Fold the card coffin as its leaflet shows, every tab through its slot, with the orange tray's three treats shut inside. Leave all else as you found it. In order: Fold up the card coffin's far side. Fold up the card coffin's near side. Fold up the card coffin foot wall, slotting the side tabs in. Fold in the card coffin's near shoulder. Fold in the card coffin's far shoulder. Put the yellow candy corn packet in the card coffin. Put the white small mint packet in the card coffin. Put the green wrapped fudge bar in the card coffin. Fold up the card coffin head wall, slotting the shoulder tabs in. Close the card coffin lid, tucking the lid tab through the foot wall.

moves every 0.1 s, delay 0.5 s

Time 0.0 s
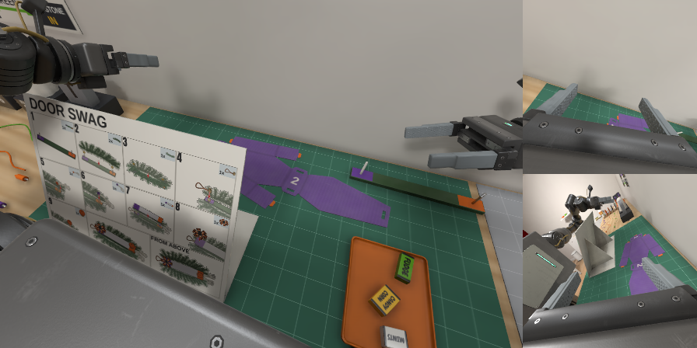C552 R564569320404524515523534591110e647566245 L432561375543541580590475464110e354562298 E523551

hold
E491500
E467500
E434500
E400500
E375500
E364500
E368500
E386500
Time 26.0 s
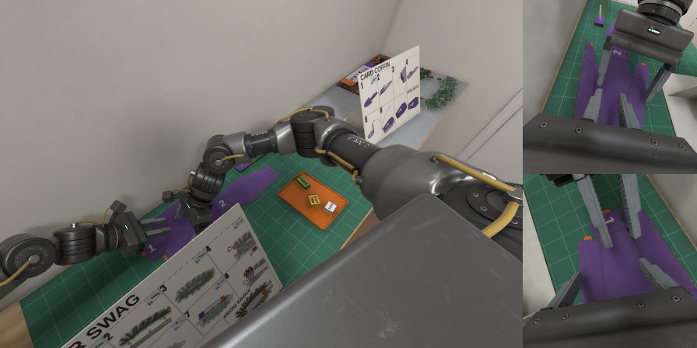C552 R439666325456586474448500585100e528589352 L428660327563560550562500422028e364596237 E469551

R501507501503500494500 L501510501
R501506501 L501511501
R501505500 L501510500
R500504500 L500513499
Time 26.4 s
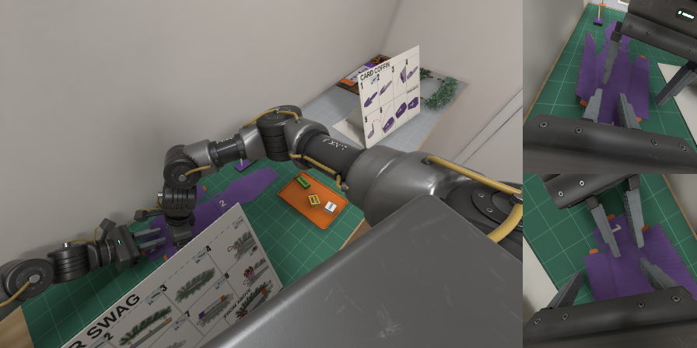C552 R434667318472595489454497589100e509585346 L424667323568550553562501421028e365602231 E469551

R499504501 L500514498
hold
R498503504
R497502506
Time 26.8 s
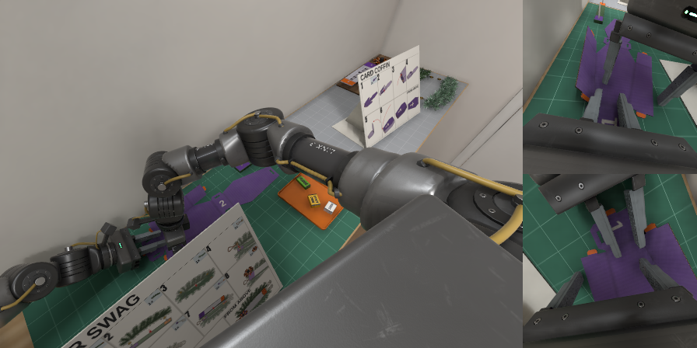C552 R434670318482598493454497589100e501584342 L423670323568549554561501421028e366604231 E469551

R496501507
R496501507500500501500
R497501504497500507500
R497500504494500514500
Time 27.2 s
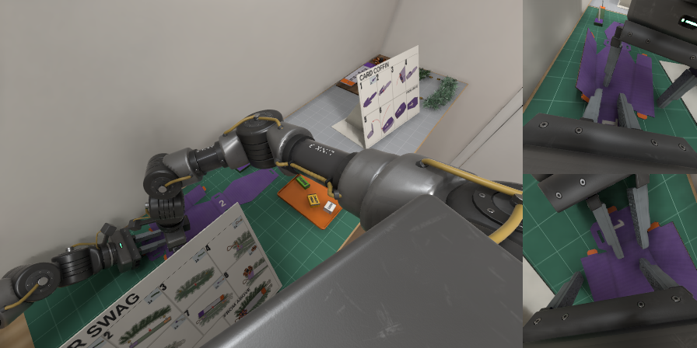C552 R433672318482598494454497589100e500585342 L423670324569547555562501421028e366604232 E469551

R498500505491500518500
R499500505491500518500
R499500505491500518500
R499499505492499517500
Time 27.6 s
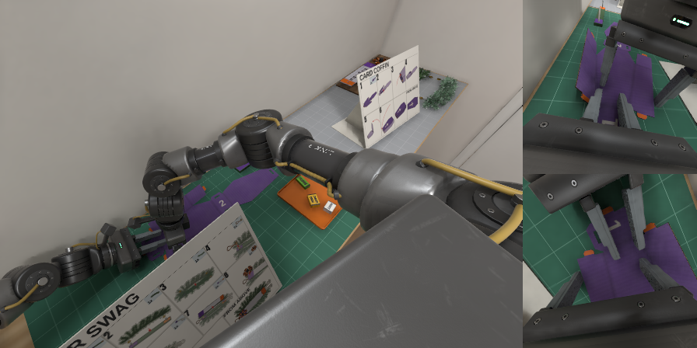C551 R433672320482598493454498589101e500585342 L423670324569547555562501421028e366604232 E469551

R498498504495497511500
R497496504499495505500
R496494504501496501500
R497494504501498500500
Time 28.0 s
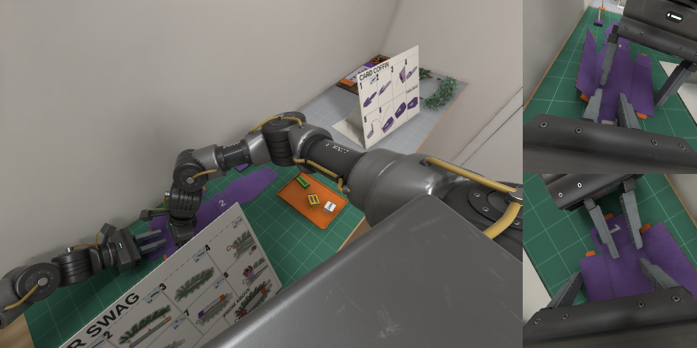C551 R432671320462591482454498589101e515591348 L423670324569547555562501421028e366604232 E469551

R497492505
R497491506
R496490507502500501500
R496489507505499501500
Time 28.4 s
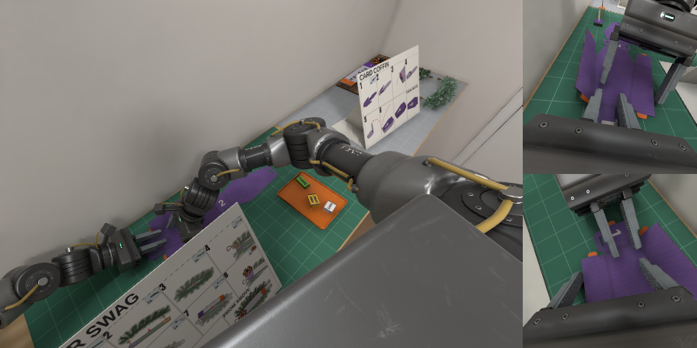C552 R432670319449582473451498587101e525595349 L423670324569547555562501421028e366604232 E469551

R494488508507498499500
R493489510509498497509
R490490513510497496500
R488491514511497496500
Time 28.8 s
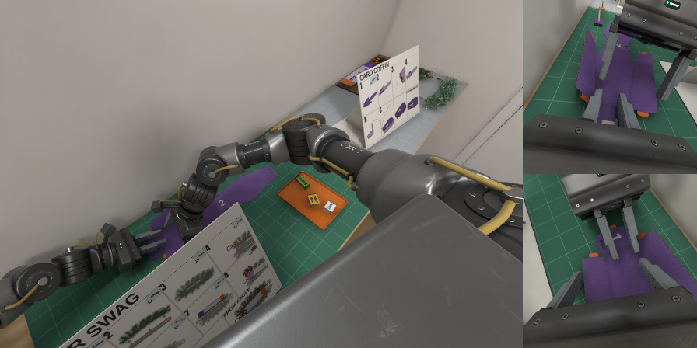C551 R432667320450582473449497586101e525593351 L423670324569547555562501421028e366604232 E469551

R489494513509497494500
R490497512507497493500
R490500511506496492500
R491502511505496491500
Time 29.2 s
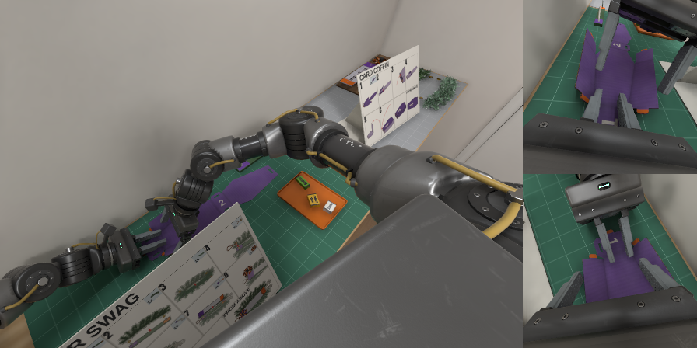C551 R431662322451585479447491584105e522588352 L423670324569547555562501421028e366605232 E469551

R493505508498498490500
R497508505492500490500
R499509502491500492500
R499508501495500495500
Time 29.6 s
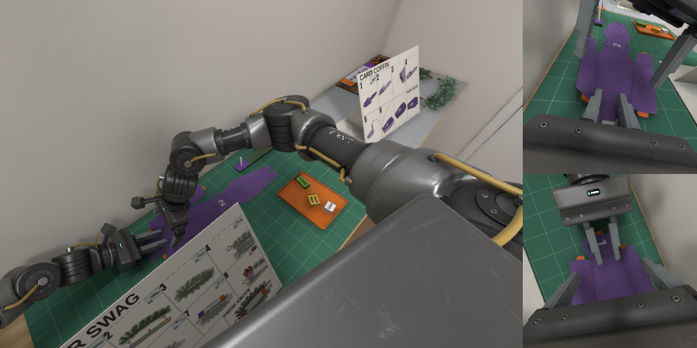C552 R427659327459590488442484580110e513581350 L423670324569547555562501421028e366604232 E469551

R499506501498500497500
R499503501
hold
hold
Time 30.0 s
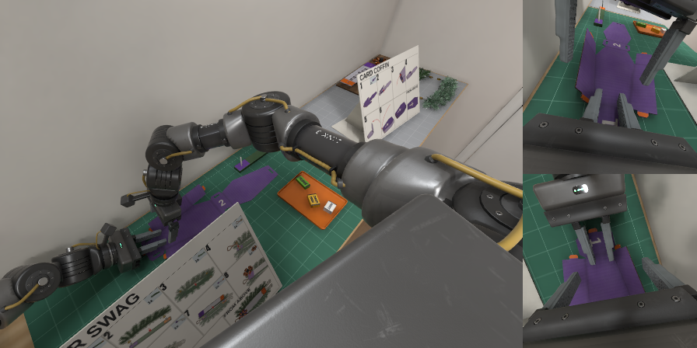C552 R424661329471595485438493578110e502577346 L423670324569547555562501421028e367605232 E469551

hold
hold
R498502503
R498503503
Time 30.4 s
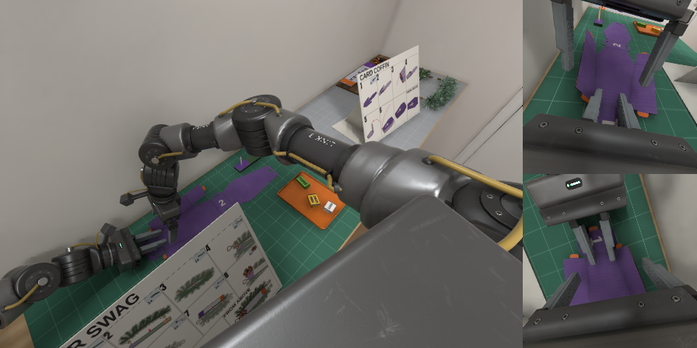C552 R424663329476595481438500578110e499578344 L423670324569547555562501421028e366604232 E469551

hold
hold
hold
R499496503502499503500
R499492503505499505500
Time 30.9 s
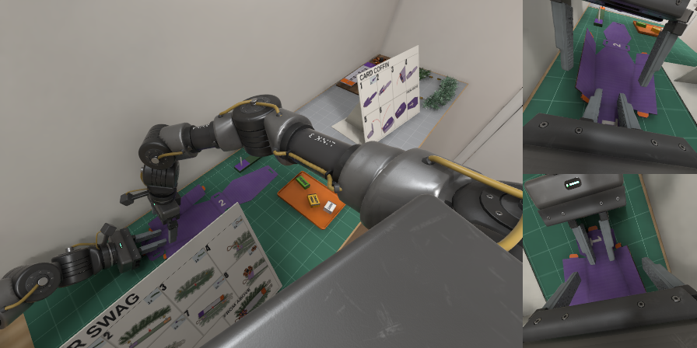C552 R424663330476595481438500578110e499578344 L423670324569547555562501421028e366604232 E469551

R500490502508499507500
R500493500508500508500
R503496497503502508500
R507500493497503507500
R511504487493504508500
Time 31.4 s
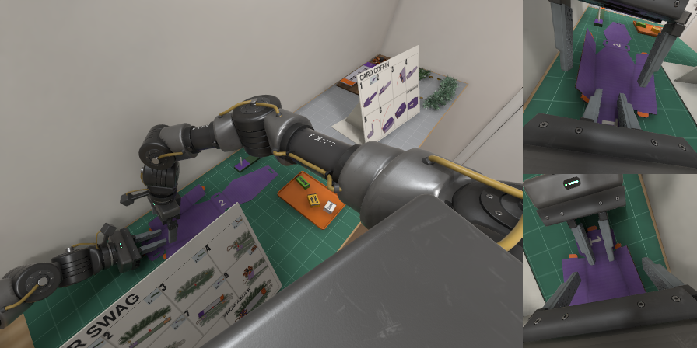C552 R424663330475595482438498578110e499578344 L423670324569547555562501421028e367604232 E469551

R512507483490505508500
R513511483489505506500
R512514485489504504500
R508518489490503503500
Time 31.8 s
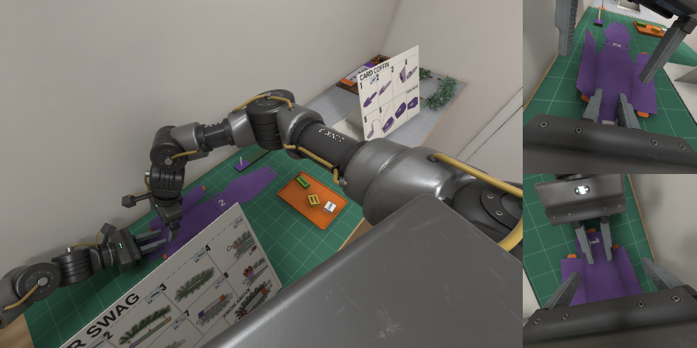C552 R425659329465593491439485578110e507578349 L423670324569547555562501421028e366604232 E469551

R504519493493502502500
R502518498496501501500
R500513500498500500500
R498508503
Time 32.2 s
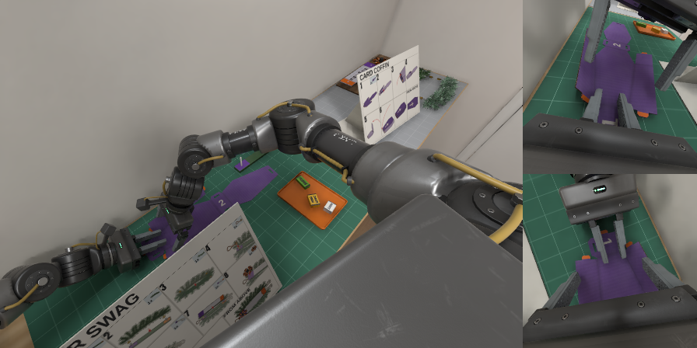C552 R430661323455587483446488583110e518585351 L423670324569547555562501421028e366604232 E469551

R496504505
R496501506
R497500506
R497498505
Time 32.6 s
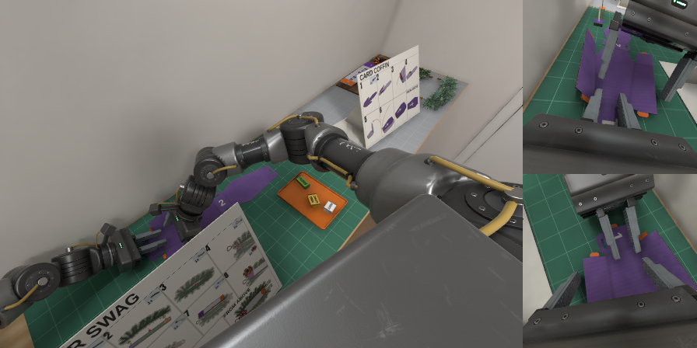C552 R433668319451584476448495586110e524593350 L423670324569547555562501421028e366604232 E469551

R497496506
R496492507502500500500
R495490508504500500500
R493488510507499499500
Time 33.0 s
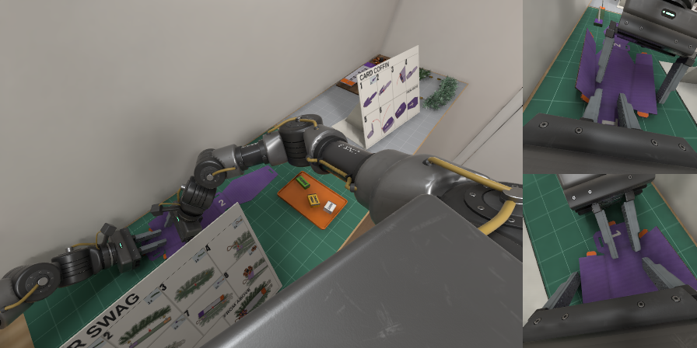C552 R432670320451584475448496586110e523593350 L423670324569547555562501421028e366604232 E469551

R492487511508498498500
R490488512509497497500
R490491512510496497500
R490493512509496496500
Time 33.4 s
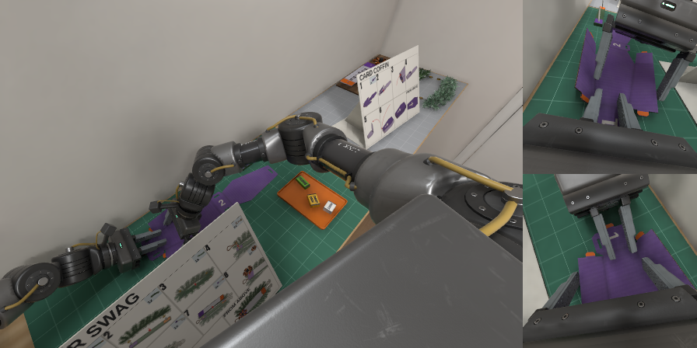C551 R431668321452584475448495585110e523592350 L423670324569547555562501421028e366604232 E469551

R490497512507497494500
R489499513506497493500
R489501512504497492500
R492504509498498491500
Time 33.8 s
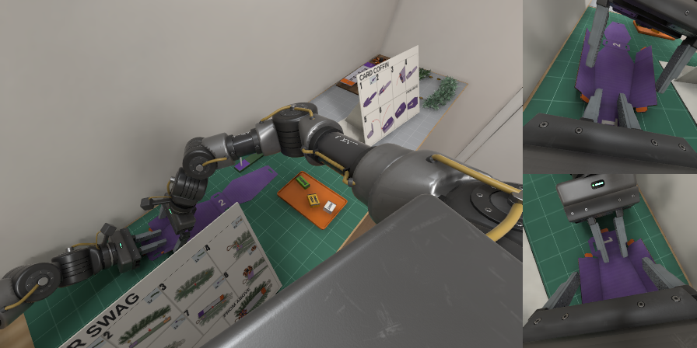C551 R429662324455587482445489583110e518586351 L423670324569547555562501421028e366605232 E469551

R496507505492499491500
R498509503492500493500
R499508502495500495500
R499506502498501497500
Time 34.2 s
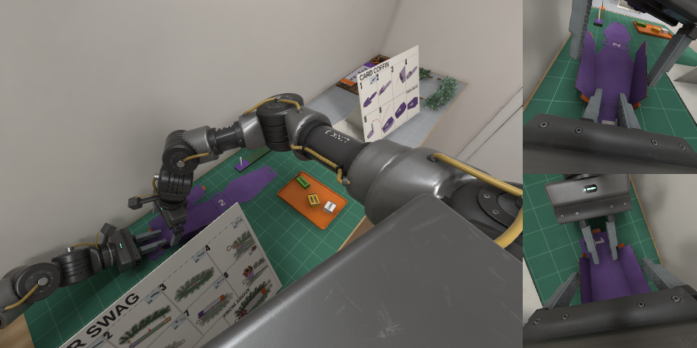C552 R426660328462592489440485578110e509580349 L423670324569547555562501421028e366604232 E469551

hold
R499502502500500500500
hold
hold
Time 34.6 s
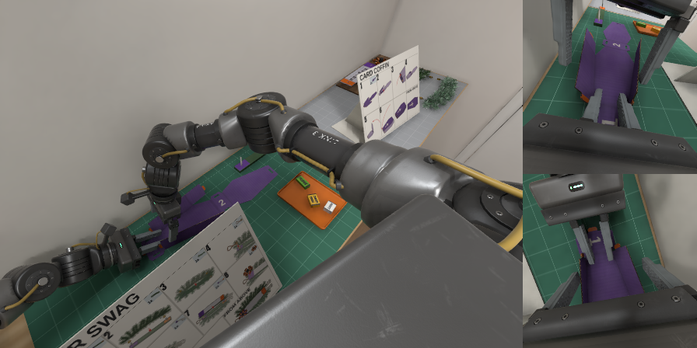C552 R424662330473595482437497578110e500577345 L423670324569547555562501421028e367604232 E469551

hold
R504505503502500498500
R509508503504500496500
R515510504505500494500
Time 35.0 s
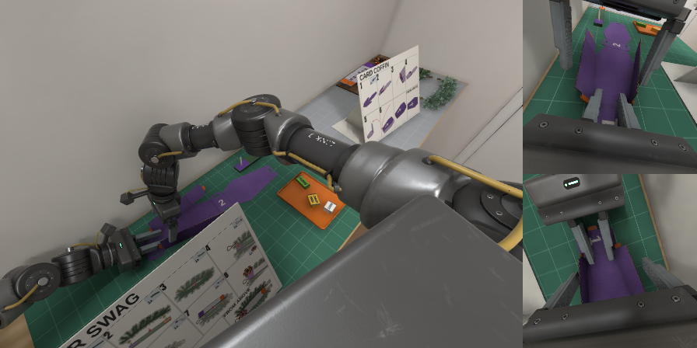C552 R424663330476595480437500578110e498577344 L423670324569547555562501421028e366604232 E469551

R519511504506499492500
R519512507508499490500
R518512509509500488500
R516511512510500487500
R514509513510500487500
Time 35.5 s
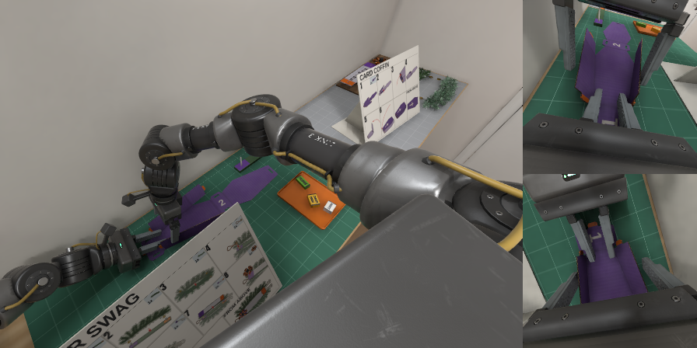C552 R426664330478596483437500578110e498577344 L423670324569547555562501421028e366604232 E469551

R513508512509500489500
R511507510507500491497
R507506508505500493500
R504505505503500495497
